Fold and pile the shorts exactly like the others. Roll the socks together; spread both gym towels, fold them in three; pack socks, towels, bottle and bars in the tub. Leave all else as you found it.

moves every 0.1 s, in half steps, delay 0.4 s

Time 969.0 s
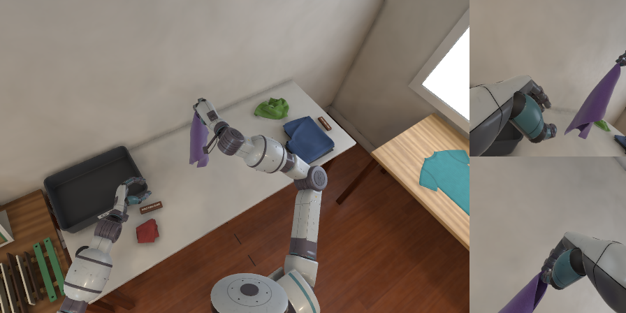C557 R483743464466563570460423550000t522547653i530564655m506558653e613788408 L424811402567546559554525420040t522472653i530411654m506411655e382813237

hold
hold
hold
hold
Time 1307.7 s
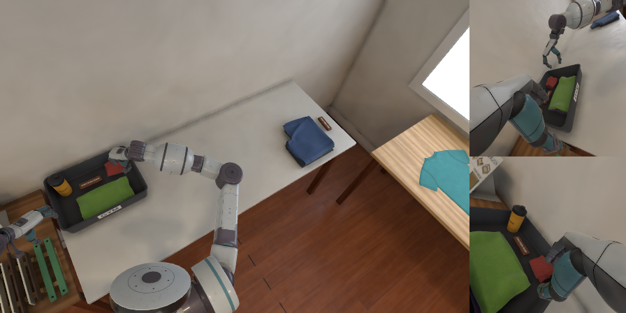C557 R385840447492600505410491542054t522521653i530595655m505595654e521814422 L327820354504599514473514405094t521499654i530385655m506385655e309801215

R594504510497468497500e567514481
R593504508497468497500e558512481
R590506509497468497500e552510482
R590506509498470499500
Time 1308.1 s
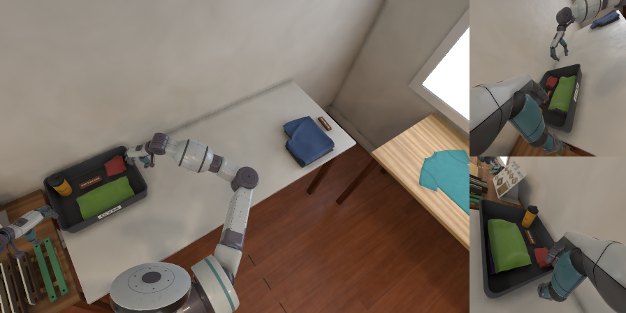C557 R406839451491600503403490521054t522521653i530595655m505595654e541817419 L327820354504599513473514405094t521499654i530385655m506385655e309801215

R593510508497470497500
R594510507497468497500
R593510506498468496500
R590512506500470497500e541500480
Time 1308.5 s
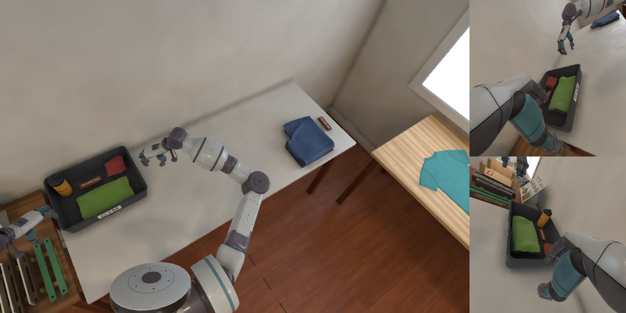C557 R426840452491600501400491497054t522521653i530595655m505595654e554820414 L327820354504599513473514405094t521499654i530385655m506385655e309801215

R590514506498470499500
R591516504497468497500
R584516503498472496500
R571514503498476496500
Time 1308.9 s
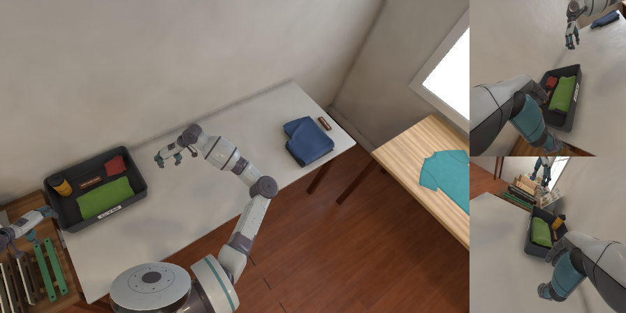C557 R445841453492600499404492475054t522521653i530595655m505595654e565822410 L327820354504599513473514405094t521499654i530385655m506385655e309801215

R553512503498482496500
R537510503498486499500
R520506501
hold
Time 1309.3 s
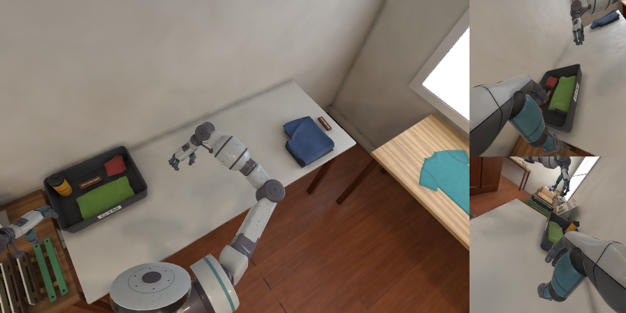C557 R463844454492600498411492455054t522521653i530595655m505595654e573823406 L327820354504599513473514405094t521499654i530385655m506385655e309801215

hold
hold
hold
hold
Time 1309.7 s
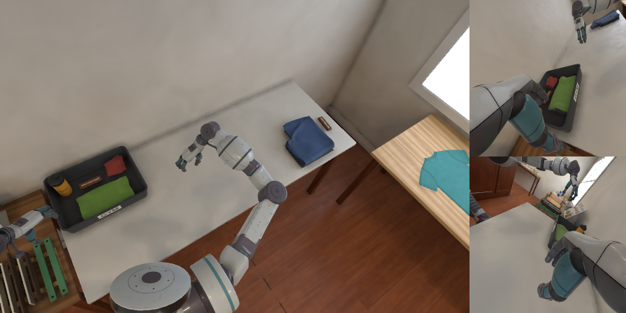C557 R470846454493600497415492448054t522521653i530595655m505595654e575823404 L327820354504599513473514405094t521499654i530385655m506385655e309801215

hold
B500498500
B500496500
B499495500
B499493500
B499492500
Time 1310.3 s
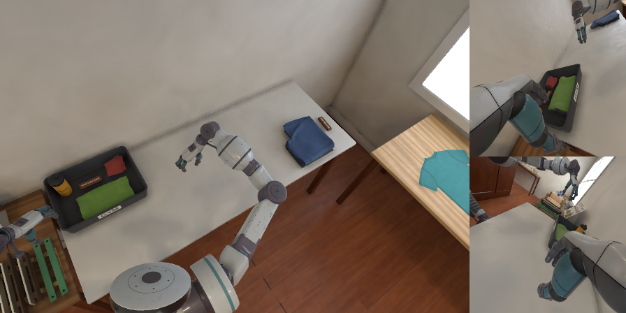C557 R470846454493600497415493448054t522521653i530595655m505595654e575823404 L327820354504599513473514405094t521499654i530385655m506385655e309801215

B499490500
B499489500
B499487500
B499486500
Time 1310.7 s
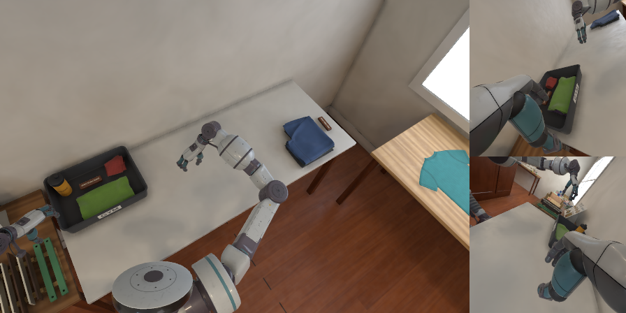C557 R472846455494600496415493448054t522521653i530595655m505595654e577823405 L329820355504599513473514405094t521499654i530385655m506385655e311801216

B499485500
B498483500
B498482500
B498480500
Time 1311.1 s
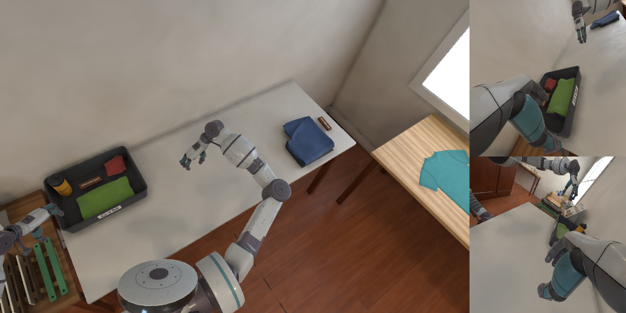C557 R476846457494600497415493448054t522521653i530595655m505595654e581823408 L333820357504599513473514405094t521499654i530385655m506385655e315801218

B498479500
B498478500
B498477500
B498475500
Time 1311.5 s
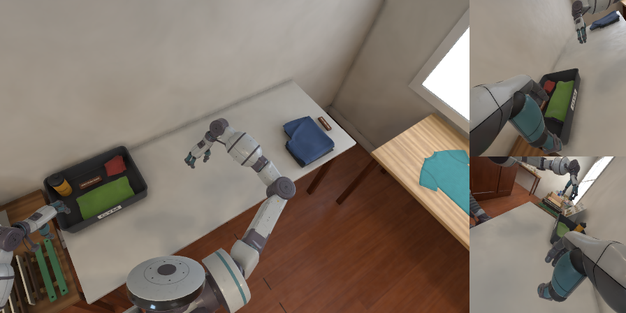C557 R482846461494600497415493448054t522521653i530595655m505595654e587823411 L339820361504599513473514405094t521499654i530385655m506385655e322801221

B498474501
B497473500
B497472500
B497471500
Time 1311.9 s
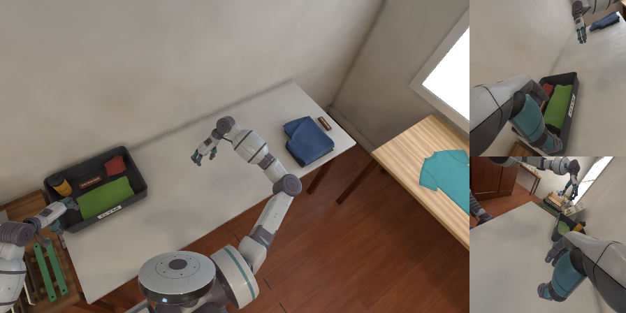C557 R491846465493600497415493448054t522521653i530595655m505595654e596823415 L348820365504599513473514405094t521499654i530385655m506385655e330801226

B497469501
B497468500
B497467500
B497467500
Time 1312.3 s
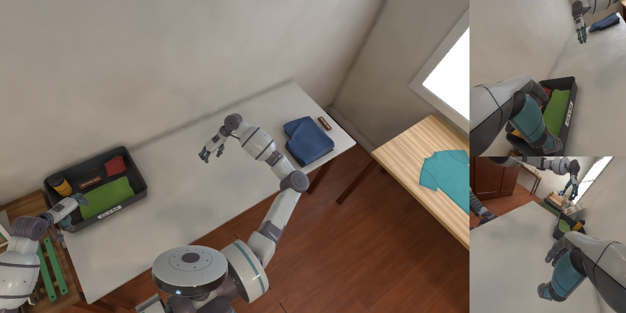C557 R501846471494600497415493448054t522521653i530595655m505595654e606823421 L358820371504599513473514405094t521499654i530385655m506385655e340801231

B497466500
B497465500
B497464500
B496463500
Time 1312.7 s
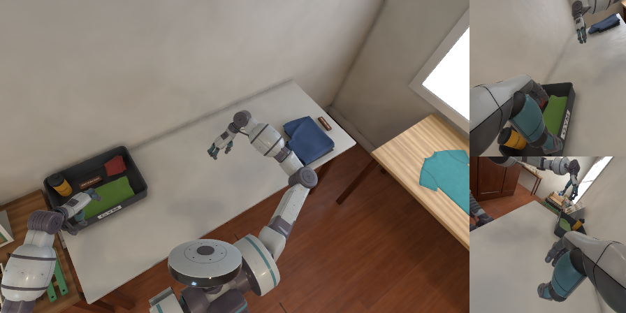C557 R513846477494600497415493448054t522521653i530595655m505595654e618823427 L370820377504599513473514405094t521499654i530385655m506385655e352801238

B496462500
B496462500
B497462500
B497461500
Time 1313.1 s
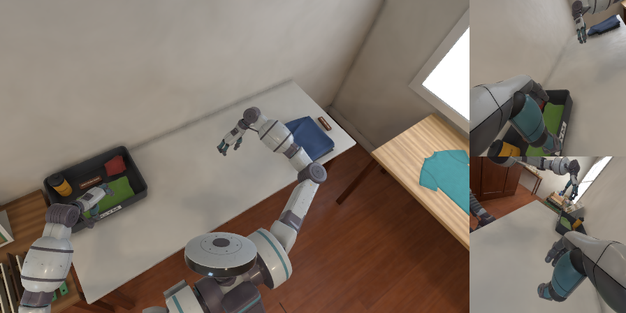C557 R526846484493600497415493448054t522521653i530595655m505595654e631823434 L383820384504599513473514405094t521499654i530385655m506385655e365801245

B496460501
B496459501
B496459500
B496459500
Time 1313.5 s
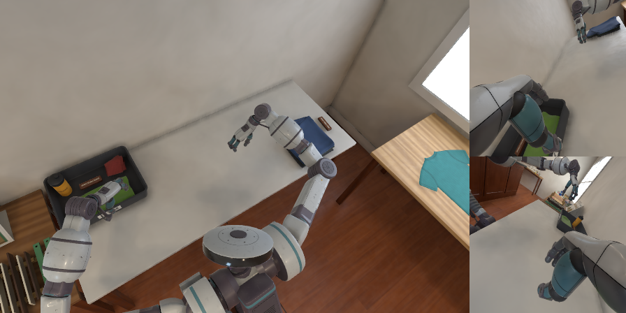C557 R540846492493600497415493448054t522521653i530595655m505595654e645823442 L398820391504599513473514405094t521499654i530385655m506385655e380801252

B496459500
B496458500
B496458500
B496458500
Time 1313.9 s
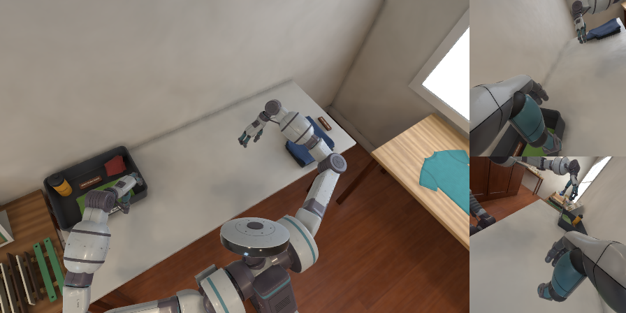C557 R555846500493600497415493448054t522521653i530595655m505595654e660823450 L413820399504599513473514405094t521499654i530385655m506385655e395801260

B496458500
B496458500
B496458500
B496458500
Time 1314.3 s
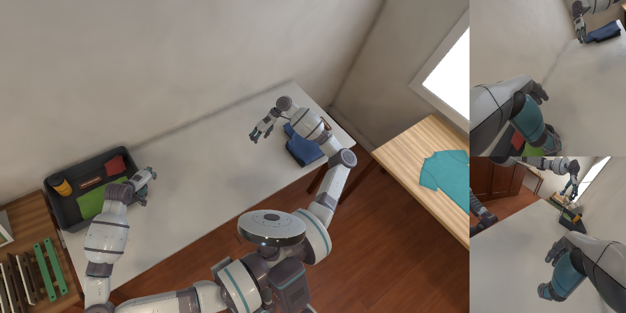C557 R571846508493600497415493448054t522521653i530595655m505595654e676823459 L428820408504599513473514405094t521499654i530385655m506385655e411801269

B496458500
B496458501
B496458501
B496459500
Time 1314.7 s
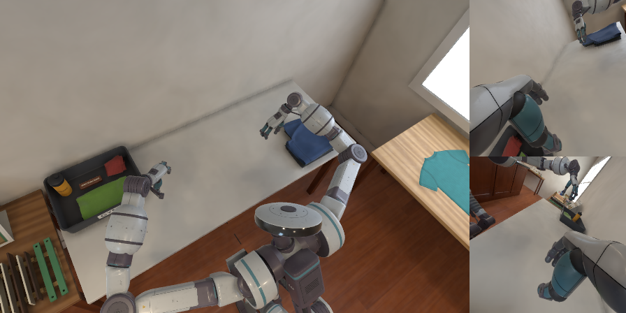C557 R587846517493600496415493448054t522521653i530595655m505595654e692823467 L444820416504599513473514405094t521499654i530385655m506385655e427801277

B496459500
B497460500
B497460500
B496461500
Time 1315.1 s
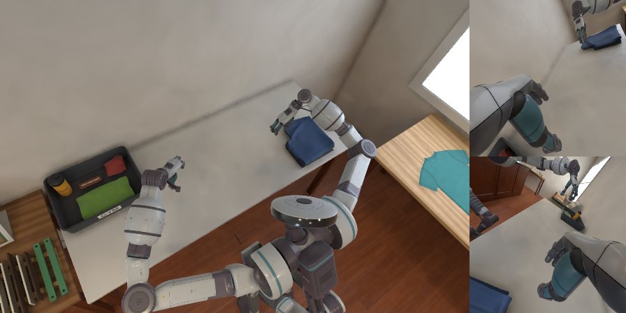C557 R603846525493600496415493448054t522521653i530595655m505595654e708823476 L460820425504599513473514405094t521499654i530385655m506385655e443801285

B496461500
B496462500
B496462500
B497463500
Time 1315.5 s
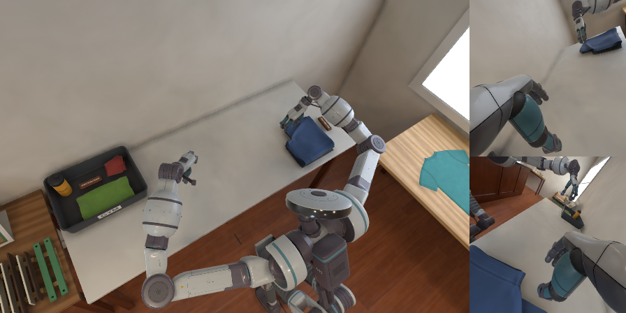C557 R618846534493600496415493448054t522521653i530595655m505595654e723823484 L475820433504599513473514405094t521499654i530385655m506385655e458801294

B497464500
B497465500
B497465500
B497466500
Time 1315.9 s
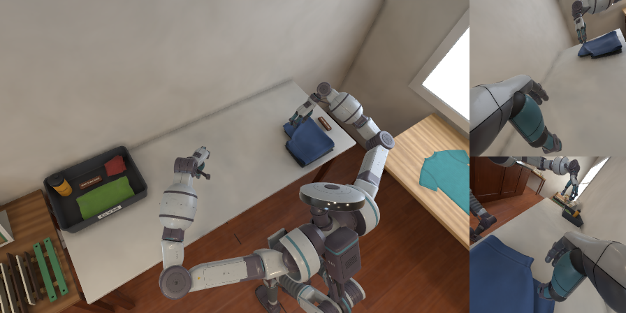C557 R633846541493600496415493448054t522521653i530595655m505595654e738823492 L490820441504599513473514405094t521499654i530385655m506385655e473801301

B497467501
B497468501
B497469500
B497471500
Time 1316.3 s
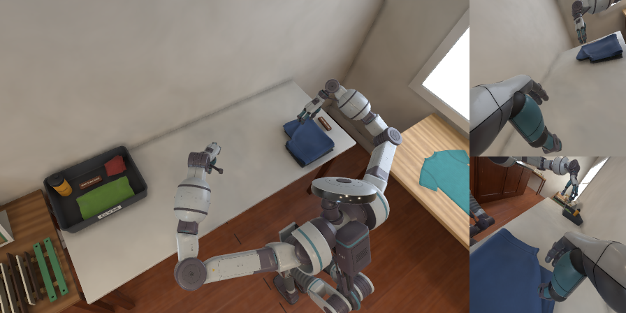C557 R646846549493600496415493448054t522521653i530595655m505595654e751823499 L503820448504599513473514405094t521499654i530385655m506385655e486801309

B497472500
B497472500
B497473500
B498475500
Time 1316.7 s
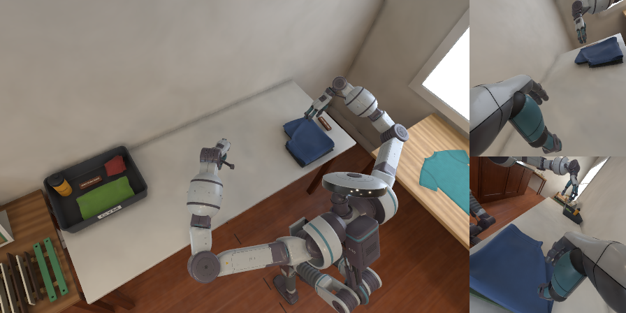C557 R658846555493600496415493448054t522521653i530595655m505595654e763823506 L515820455504599513473514405094t521499654i530385655m506385655e498801315

B498477500
B498478500
B498479500
B498480500
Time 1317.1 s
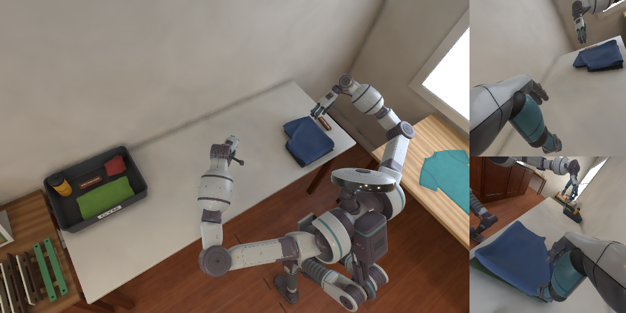C557 R668846561493600496415493448054t522521653i530595655m505595654e774823512 L526820460504599513473514405094t521499654i530385655m506385655e509801321

B498481500
B498482500
B499484500
B499486500
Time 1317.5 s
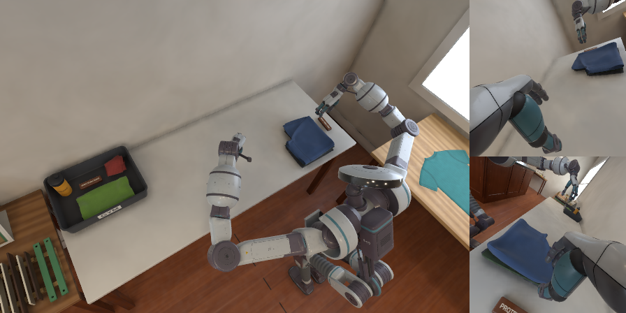C557 R677846565493600496415493448054t522521653i530595655m505595654e782823516 L534820465504599513473514405094t521499654i530385655m506385655e517801325

B499487500
B499489500
B499490500
B499491500
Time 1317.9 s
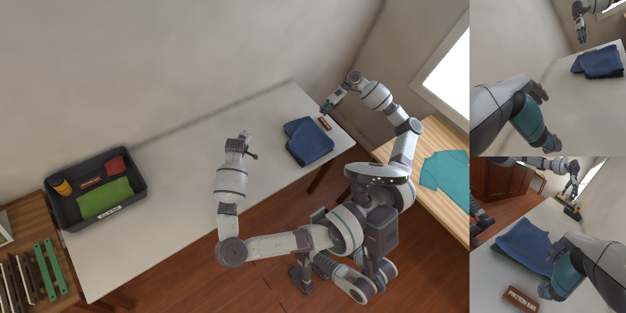C557 R684846569493600496415493448054t522521653i530595655m505595654e789823520 L541820468504599513473514405094t521499654i530385655m506385655e524801329

B499493500
B499495500
B500496500
hold
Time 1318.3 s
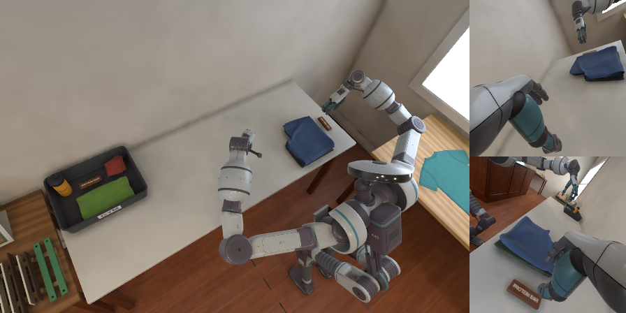C557 R688846571493600496415493448054t522521653i530595655m505595654e793823522 L546820471504599513473514405094t521499654i530385655m506385655e528801331

hold
hold
hold
hold
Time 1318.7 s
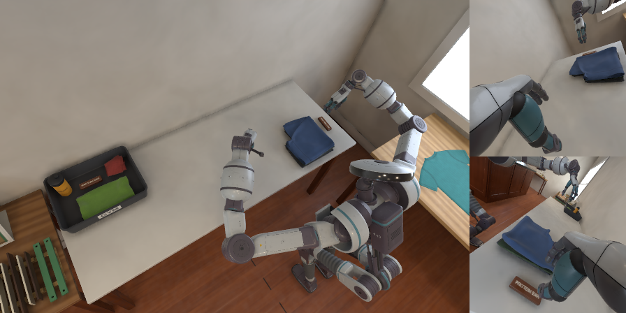C557 R690846573493600496415493448054t522521653i530595655m505595654e795823523 L548820472504599513473514405094t521499654i530385655m506385655e531801332

hold
hold
R500510500t500498500i500502500m500502500
R500520500500502500500
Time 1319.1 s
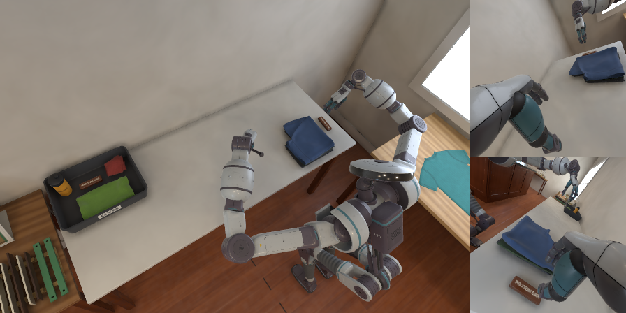C557 R690846573493600496415493448054t522521653i530595655m505595654e795823523 L548820472504599513473514405094t521499654i530385655m506385655e531801332

R502534501
R504544501500504500500
R504554501500504500500
R503560500500504500500
R502562501500504500500
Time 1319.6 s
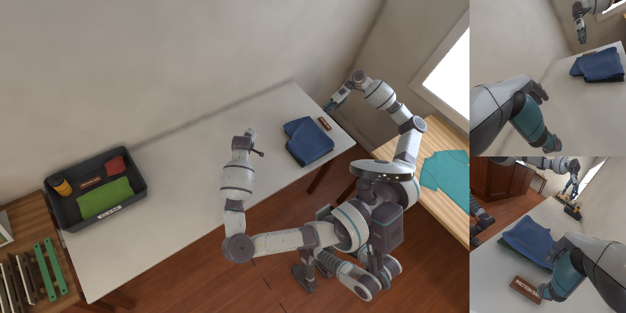C557 R690848573493600497415493448056t522520653i530597655m505596654e796824523 L548820472504599513473514405094t521499654i530385655m506385655e531801332

R502562501500504500500e513506490
R500558500500504500500e508508494
R500548500e508508494
R501538498e503508497
